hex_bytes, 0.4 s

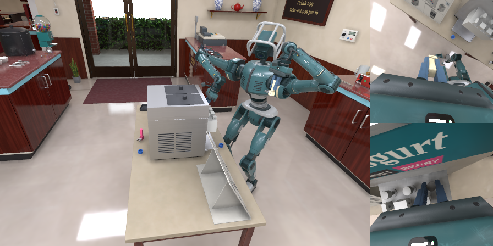R 164 670 1344, -42 90 -8, -16 1 99, 21. L 502 419 1098, -15 99 -7, -43 -1 90, 13. Base. Camera 944, 2 52 86, 100 -3 0

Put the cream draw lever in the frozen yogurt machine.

8087F97E28057EA800AF4800800800800800800FF6800800800
